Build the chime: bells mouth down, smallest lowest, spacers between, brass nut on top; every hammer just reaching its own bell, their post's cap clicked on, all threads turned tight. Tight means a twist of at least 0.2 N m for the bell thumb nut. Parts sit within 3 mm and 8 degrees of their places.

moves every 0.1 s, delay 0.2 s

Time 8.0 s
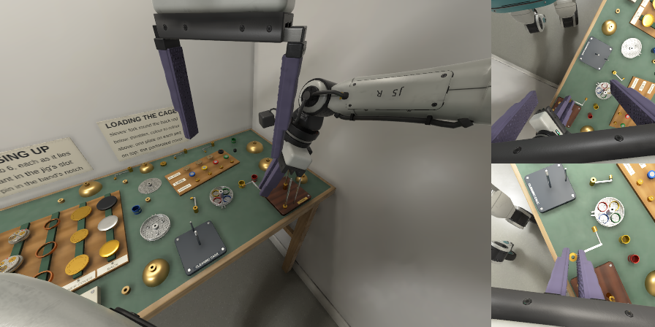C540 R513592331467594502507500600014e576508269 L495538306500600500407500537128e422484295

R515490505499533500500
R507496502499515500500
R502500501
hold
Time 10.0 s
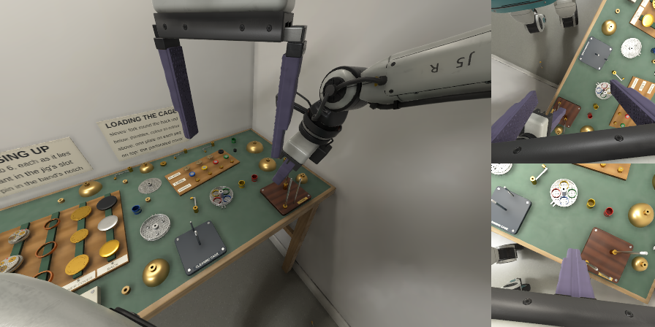C540 R522586333474594521564500577000e575493260 L495538306500600500407500537128e422484295

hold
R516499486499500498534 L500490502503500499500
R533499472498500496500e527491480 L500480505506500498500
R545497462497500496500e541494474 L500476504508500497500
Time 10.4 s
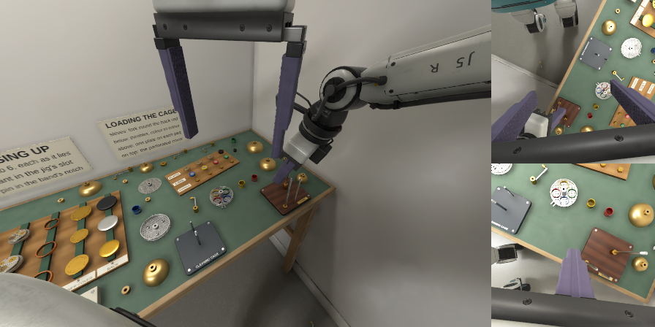C540 R522586333474594521564500577000e575493260 L495538306500600500407500537128e422484295

R550498456495501495500e547499469 L500477505508500497500
R552498455495501495500e550507466 L499477506508500497500
R552500454495500495500e550513464 L499476506508500497500
R552504453495500494500e547517463 L500476505508500498500
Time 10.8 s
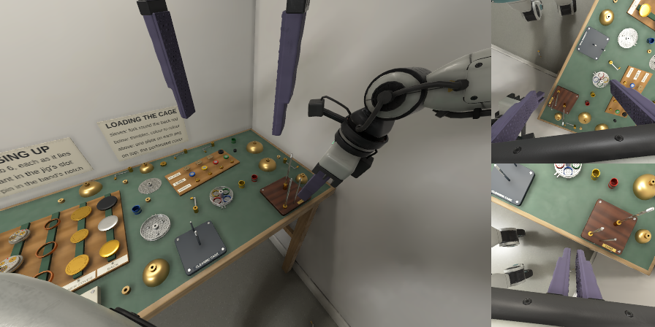C540 R539585318480596517564500577021e591491249 L495529308504599510407500537128e420482291

R551509453495501494500e546526462 L500477505507500498500
R549517453495501495500e543534462 L500477506507500497500
R546523454495501495500e538537461 L500476506508500497500
R543530455496501496500e532541461 L499476505508500497500
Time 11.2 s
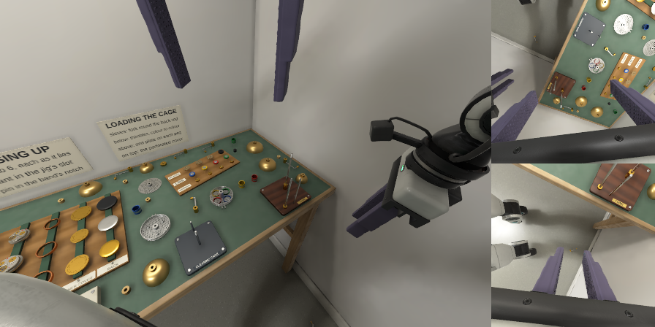C540 R561587298487599511565500576034e612499232 L495518310508597521407500537128e419479287

R540536456496501496500e528546460 L499476505508500497500
R535542458497502496500e521548461 L500476505507500497500
R531547461497502497500e514545462 L500476505507500498500
R527550463497502498500e509540461 L499476505508500498500
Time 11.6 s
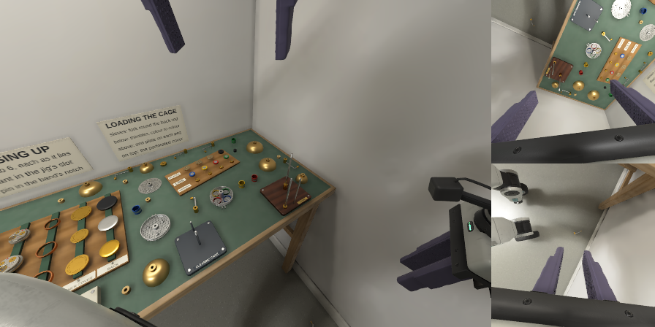C540 R580599278493600506566500576034e627517214 L494508312513594533407500537128e418477283

R524552464498502498500e503535465 L499476505508499497500
R522553464498502497500e501530466 L499477506508499497500
R520553464e497523469 L500478505507500497500
R517554465499502499500e495517473 L500486503504500498500
